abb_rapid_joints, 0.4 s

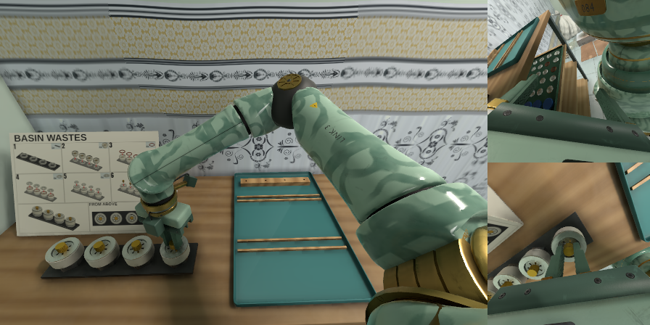R joints 119 28 -122 100 125 -77 148, 510 -141 77, 0 0 -100, -89 -46 0, 19. L joints 6 20 -21 118 -137 112 -156, 272 37 -19, -35 -82 -45, -53 57 -63, 110. Torso joints 250. Base. Head -43 33. Camera 169 -60 504, 61 -57 -54, -68 -73 0
T_ROB_R: MoveAbsJ [119.3,28.2,-121.8,99.6,124.6,-76.9,148.3], vmax, fine, tool0;
T_ROB_R: g_MoveTo 18.7;
T_ROB_L: MoveAbsJ [5.9,19.8,-21.4,118.4,-137.2,111.9,-155.7], vmax, fine, tool0;
T_ROB_L: g_MoveTo 110.0;
Set_torso [249.8];
Set_base [0.0,0.0,0.0];
Set_head [-42.9,33.0];

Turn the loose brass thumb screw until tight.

T_ROB_R: MoveAbsJ [119.5,27.9,-122.0,100.0,124.2,-76.9,148.9], vmax, fine, tool0;
T_ROB_R: g_MoveTo 33.7;
